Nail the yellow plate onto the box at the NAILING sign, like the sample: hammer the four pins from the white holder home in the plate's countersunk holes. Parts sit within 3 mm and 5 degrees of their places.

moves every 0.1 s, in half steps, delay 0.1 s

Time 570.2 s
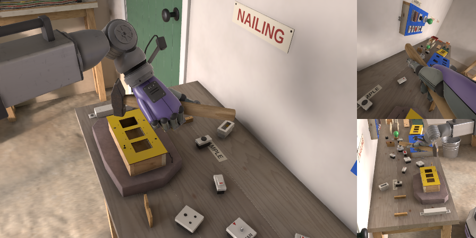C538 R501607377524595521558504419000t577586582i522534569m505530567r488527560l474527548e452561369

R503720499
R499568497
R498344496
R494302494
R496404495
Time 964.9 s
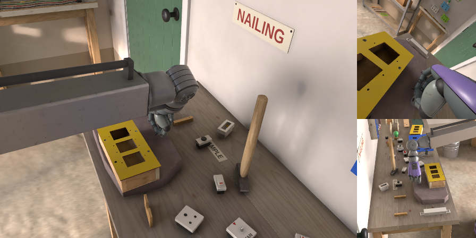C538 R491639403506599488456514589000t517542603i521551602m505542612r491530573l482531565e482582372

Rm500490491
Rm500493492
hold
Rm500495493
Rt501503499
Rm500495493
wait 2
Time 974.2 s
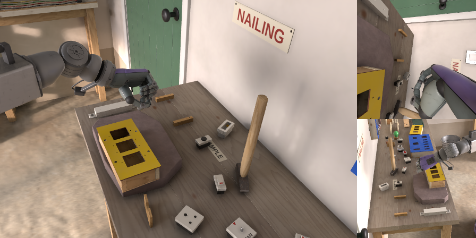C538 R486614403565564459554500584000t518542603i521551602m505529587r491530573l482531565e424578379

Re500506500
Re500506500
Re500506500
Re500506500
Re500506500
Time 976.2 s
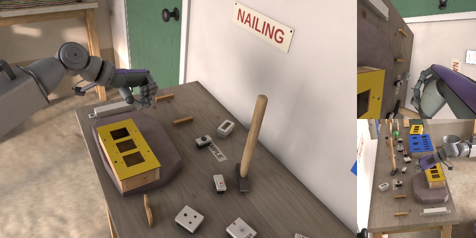C538 R486614403565564459554500584000t518542603i521551602m505529587r491530573l482531565e425584380

hold
hold
hold
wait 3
R491498496497502493500
R481498492494506487500
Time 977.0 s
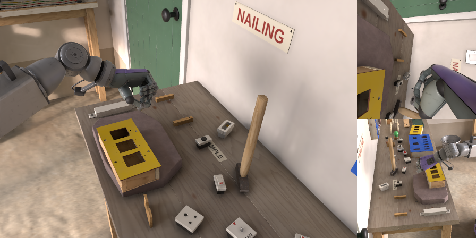C538 R486614403565564459554500584000t518542603i521551602m505529587r491530573l482531565e425584380

R469498492491510477500
R464496489489514469500
R460496488487516465500
R458496487487516465500
R460496488487516465500
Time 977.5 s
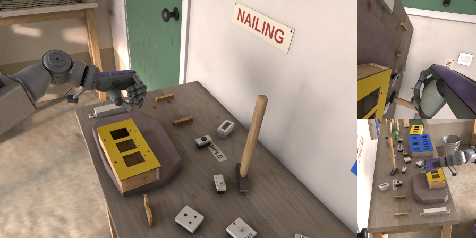C538 R479613401572547448561495579000t518542603i521551602m505529587r491530573l482531565e413592383

R460498488487516465500
R457500481486516467500
R454502475488514468500
R450510460490512475500
R447516446494508484500
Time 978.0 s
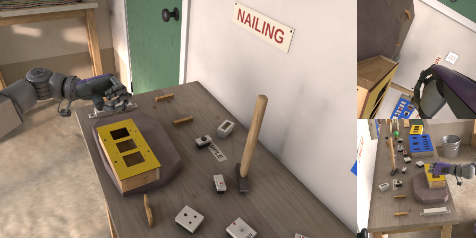C538 R468612397574519435567484572000t518542603i521551602m505529587r491530573l482531565e401605386

R450522441497504493500
R459528446
R476532467
R489532483500502500500
R498530496
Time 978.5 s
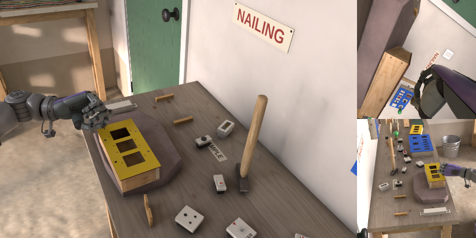C538 R457618385573511433568481571000t518542603i521551602m505529587r491530573l482531565e391613376

R501524498
R500514500
hold
hold
hold
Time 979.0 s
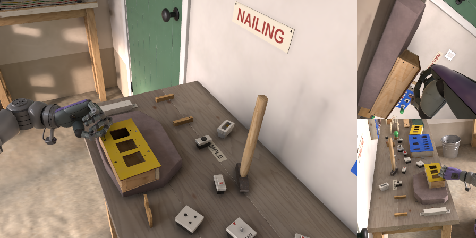C538 R457623385572511432569481570000t518542603i521551602m505529587r491530573l482531565e390618376

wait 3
Rm501506510
hold
Rm501507510
Rm500505508
hold
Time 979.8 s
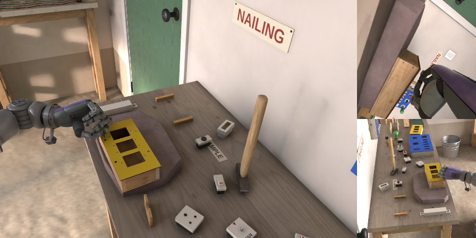C538 R457623385572511432569481570000t518542603i521551602m506533594r491530573l482531565e390618376

hold
Rm500504507
hold
Rm500504507
hold
Rm500505507
hold
Rm499504507
Rm499504506
Rm499504506
Rm500504506
hold
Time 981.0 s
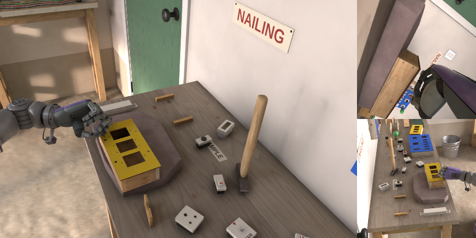C538 R457623385572511432569481570000t518542603i521551602m505536602r491530573l482531565e390618376

Rm500504505
Rm500504505
Rm500503505
Rm500503504
hold
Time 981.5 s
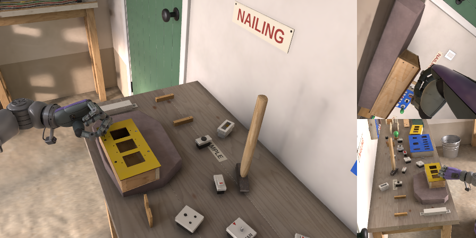C538 R457623385572511432569481570000t518542603i521551602m505540609r491530573l482531565e390618376

hold
Rm500502504
hold
Rm500502503
hold
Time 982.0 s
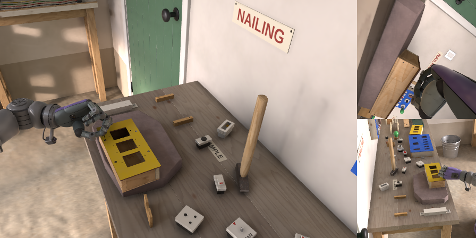C538 R457623385572511432569481570000t518542603i521551602m505543614r491530573l482531565e390618376

hold
hold
hold
hold
hold
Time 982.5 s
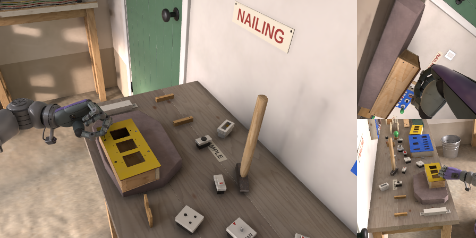C538 R457623385572511432569481570000t518542603i521551602m505544614r491530573l482531565e390618376

Rl501498500
hold
Rl501498501
hold
hold
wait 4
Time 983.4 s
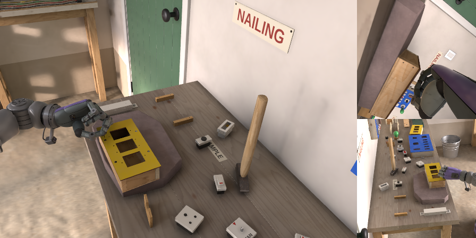C538 R457623385572511432569481570000t517542603i521551602m505544614r491530573l483529566e390618376

R501498498501500496500
R499498497503500492500
R499496497503500488500
R499496497503500488500
hold
hold
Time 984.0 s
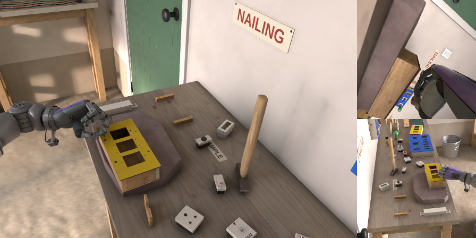C538 R457622385573507432567475570000t517542603i521551602m505544614r491530573l483529566e390620376

hold
hold
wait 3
R499524497
R499544497
R499538497
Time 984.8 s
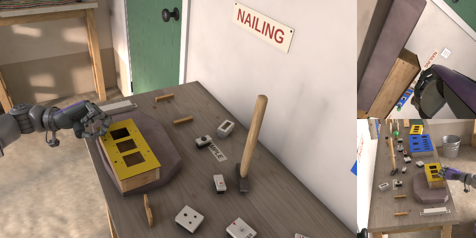C538 R457624385573507432567474570000t517542603i521551602m505544614r491530573l483529566e390622376

hold
R501500498m500496497
R503490499m500496497
R503488499m500499499
hold
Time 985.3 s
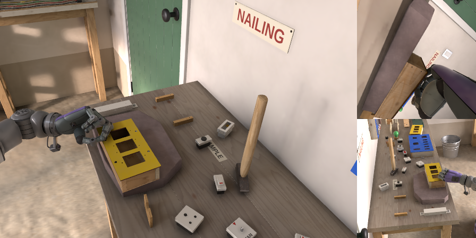C538 R457627385573507432567474570000t517543603i521551602m505543613r491530573l483529566e390624376

Rm500502502
hold
Rm500501501
hold
hold
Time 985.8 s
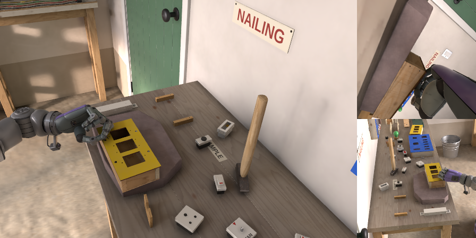C538 R457626385573507432567474570000t517542603i521551602m505544615r491530573l483529566e390624376

hold
hold
hold
R497496498
R494494498
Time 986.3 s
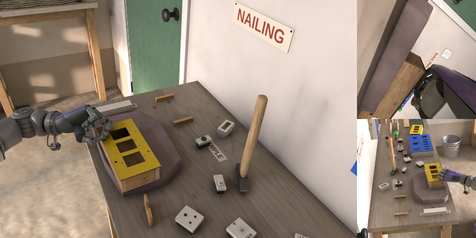C538 R457626385573507432567474570000t517541604i521551602m505544615r491530573l483529566e390624376

R491494503
R488494511
R487496516
R490498519
R488498521
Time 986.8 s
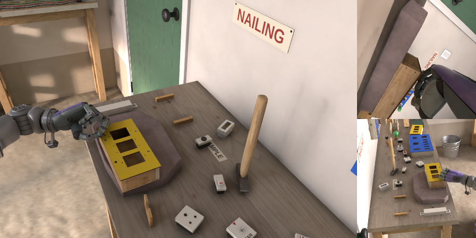C538 R455625387573507432567474570000t517541604i521551602m505544615r491530573l483529566e388623378

R487498523
R488498521
R488498521
R488498521
R488498521
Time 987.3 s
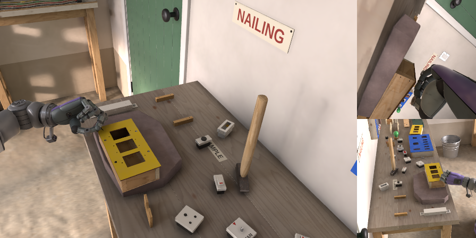C538 R452625393573507432567474570000t517541604i521551602m505544615r491530573l483529566e386623383

R488498521
R488498521
R490498522
R490498522
R488498521
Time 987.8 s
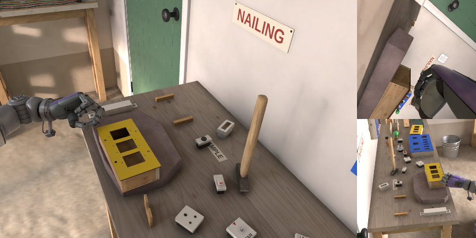C538 R449625399573507432567474570000t517541604i521551602m505544615r491530573l483529566e384623389

R488498521
R488498521
R491498521499500502500
R493500522497500508500
R497500522496500514500
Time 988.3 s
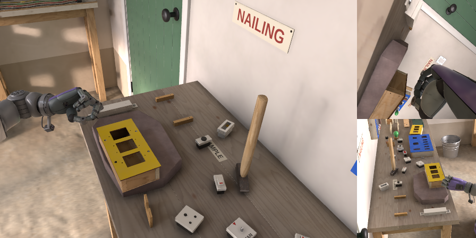C538 R446625404573507432567475570000t517541604i521551602m505544615r491530573l483529566e382623394

R505502522495500523500
R511502519492500531500
R515504517491500535500
R517502518491500535500
R517502518491500535500
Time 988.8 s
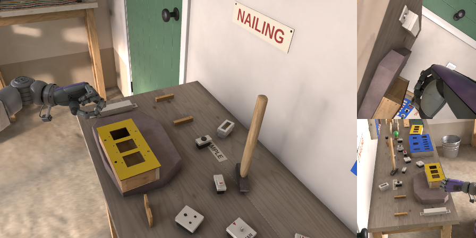C538 R448626410570517431571493570000t517541604i521551602m505544615r491530573l483529566e385615400

R517504518491498535500
R516506515496498528500
R515508514501500520500
R517510511506502513500
R516512508509502508500
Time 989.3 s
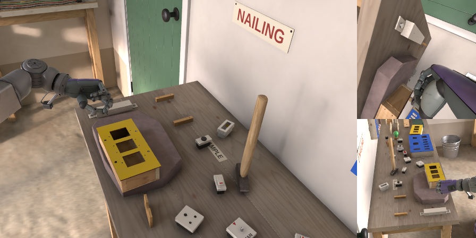C538 R452629415564531430569515571000t517541604i521551602m505544615r491530573l483529566e392606406

R517514507512502508500
R516514508513502506500
R516514508511500505500
R516514508512500503500
R514512507511502505500
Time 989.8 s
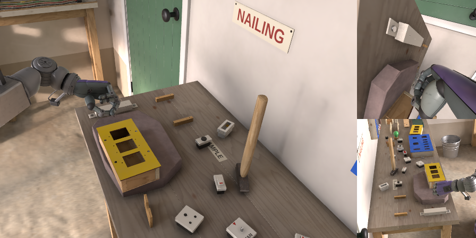C538 R456633417561541432570513571000t517541604i521551602m505544615r491530573l483529566e397606408

R513510506509502504500
hold
R503502499
hold
hold
hold
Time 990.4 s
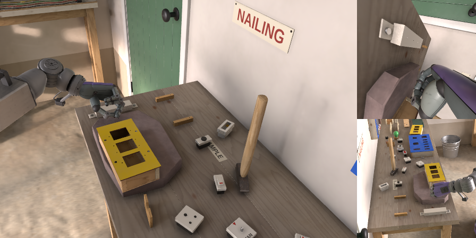C538 R458636419559546434570511571000t517541604i521551602m505544615r491530573l483529566e400607408

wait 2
R501498498506496506500
R506498499512492515500
R511496498518490524500
R514496500522488529500
R514498500523486530500
R514498500523484530500
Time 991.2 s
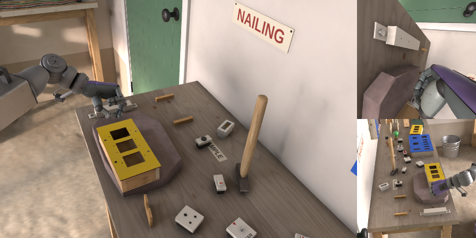C538 R460636420556561443564512576000t517541604i521551602m505544615r491530573l483529566e405601403

R516498498523484530500
R517498499525484531500
R516498498522484531500
R516500498520480532500
R514500500515478532500
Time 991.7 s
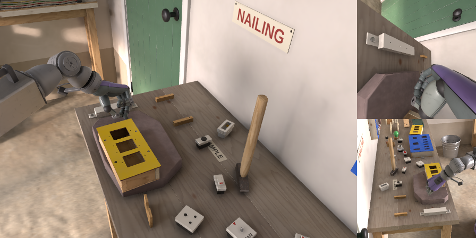C538 R463637421543583465549511586000t517541604i521551602m505544615r491530573l483529566e417594392

R514500500514476533500
R513502502512476532500
R514502500512476532500
R514502500512476532500
R514502500514478530500
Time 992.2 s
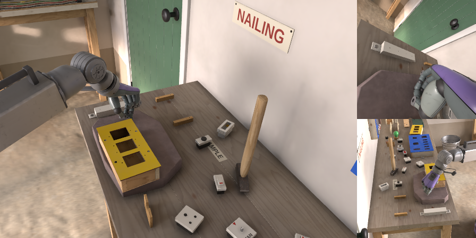C538 R466639422524595482528511595000t517541604i521551602m505544615r491530573l483529566e433590385

R512502500511480527500
R509502501510486521500
R506500499506492513500
hold
hold
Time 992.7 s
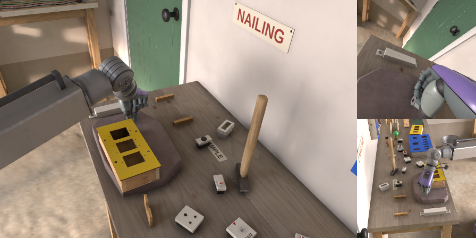C538 R468640423506600492512507599000t517541604i521551602m505544615r491530573l483529566e448591381

hold
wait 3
R499500497
R499502497
R499504497
hold
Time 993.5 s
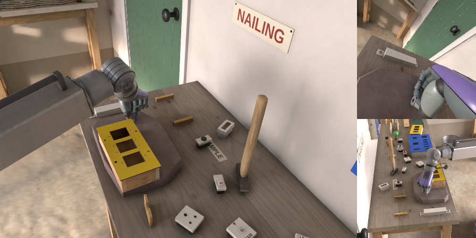C538 R468640423506600492512507599000t517541604i521551602m505544615r491530573l483529566e448591381

R498500499
hold
hold
hold
Rt501498500i498505501m501492475r500501503l500502503
Rt501495501i498508502
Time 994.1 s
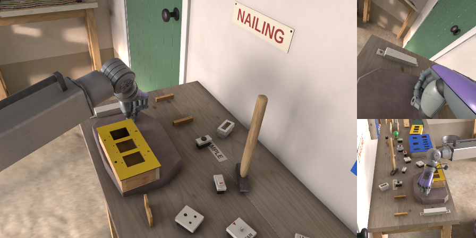C538 R468641423506600492512507599000t517541604i521551602m505544615r491530573l483529566e448592381

Rt500492502i498510503r500501503
Rr500500502
Rt499497500i499504501l500501501
Rm500500499l500501501
Rt500500499m500500499l500501501
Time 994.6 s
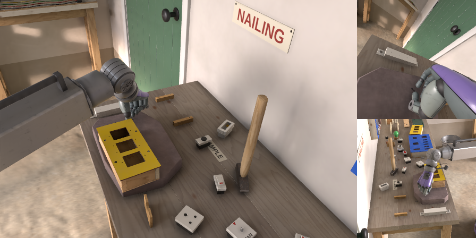C538 R468641423506600492512507599000t517534605i519561605m506536590r491531578l482531569e448592381

Rm500500499l500501501
Rm500500498l500501502
hold
hold
Rm500500499
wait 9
R499494497
R499488497
R499482497
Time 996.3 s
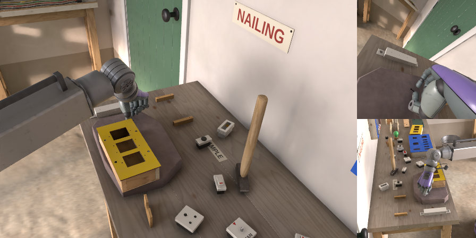C538 R468641423506600492512507599000t517534604i518562605m506536587r491531578l482532570e448592381

R499480497
R499482497
R499486497
hold
R499494497
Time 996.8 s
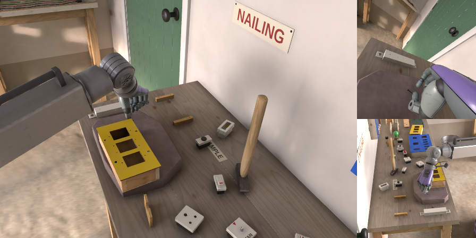C538 R468637423506600492512507599000t517534604i518562605m506536587r491531578l482532570e448589381

hold
hold
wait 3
R498488499
R498476499
R499458497
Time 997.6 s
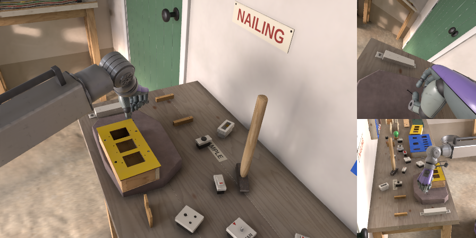C538 R468636423506600492512507599000t517534604i518562605m506536587r491531578l482532570e448588381

R499446497
R499450497
R499464497
R501480498
hold
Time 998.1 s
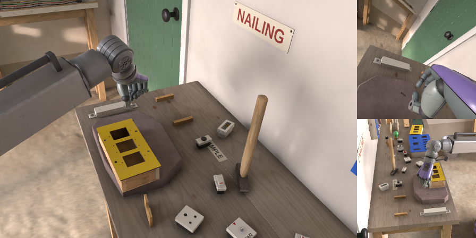C538 R468626423506600492512507599000t517534604i518562605m506536587r491531578l482532570e448579382

hold
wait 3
Re499500502
R499500497e498498499
hold
Re497498501
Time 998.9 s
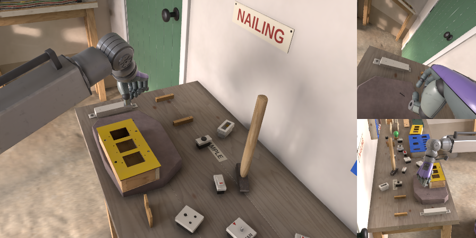C538 R468625423506600492512507599000t517534604i518562605m506536587r491531578l482532570e448579382

Re498496499
Re497494501
Re497496501
Re498496499
Re497494501
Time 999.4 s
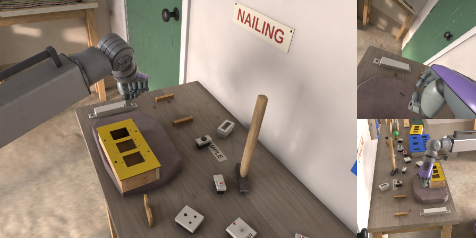C538 R468626423506600492512507599000t517534604i518562605m506536587r491531578l482532570e448578381

Re497496501
Re497496501
Re498494499
Re497494501
Re497494501
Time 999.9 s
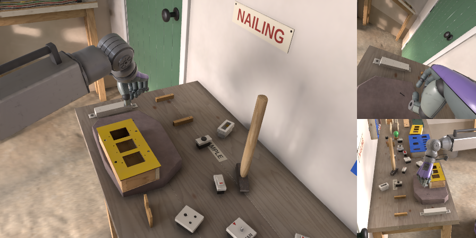C538 R468626423506600492512507599000t517534604i518562605m506536587r491531578l482532570e448577381

Re498494499
Re497494501
Re498494499
Re497494501
Re498492499
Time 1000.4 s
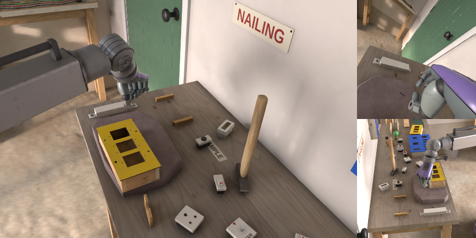C538 R468626423506600492512507599000t517534604i518562605m506536587r491531578l482532570e448575381

R497498498e497494501
Re497492501
Re497494501
R499496497e500492500
Re500494500
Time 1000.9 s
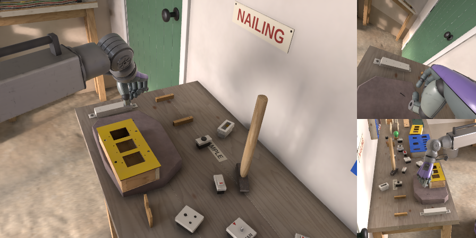C538 R468626423506600492512507599000t517534604i518562605m506536587r491531578l482532570e448573381

Re500496500
R499496497e500496500
Re501494503
hold
Re500498500
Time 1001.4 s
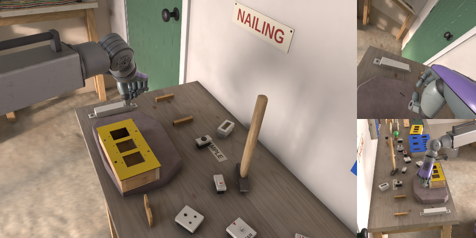C538 R468625423506600492512507599000t517534604i518562605m506536587r491531578l482532570e448572381

hold
hold
hold
hold
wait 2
R499496494 B501501500
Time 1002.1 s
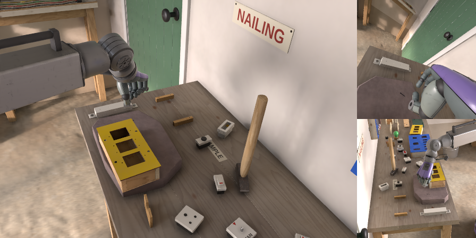C538 R468626423506600492512507599000t517534604i518562605m506536587r491531578l482532570e448572381

R498496492 B502502500
R497498491 B503503500
R496498488 B503503500
R495496485 B504504500
R495496482 B505505500
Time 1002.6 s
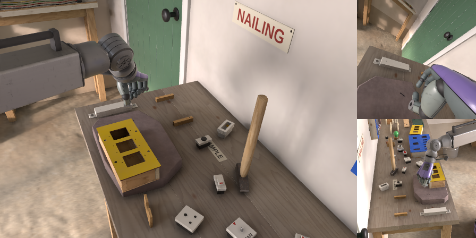C538 R468626423506600492512507599000t517534604i518562605m506536587r491531578l482532570e448572381

R494498484 B506506500
R493498481 B506506500
R493496478 B507507500
R492496476 B508508500
R492498476 B509508500
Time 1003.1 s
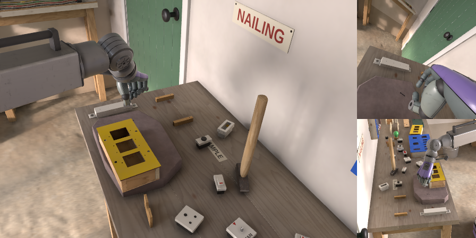C538 R468625423506600493512507599000t517534604i518562605m506536587r491531578l482532570e447572381

R492498473 B509509500
R491498470 B509509500
R489498469 B510510500
R489498469 B511511500
R490496467 B511511500
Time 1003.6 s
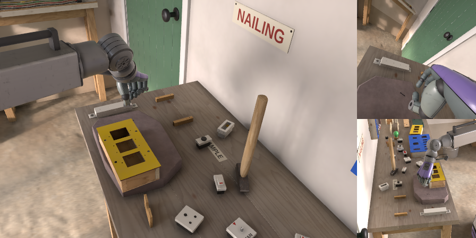C538 R468625423506600493512507599000t517534604i518562605m506536587r491531578l482532570e447572382

R489498469 B511511500
R489496466 B512511501
R487498465 B512512501
R488498463 B513513500
R488498463 B513513500
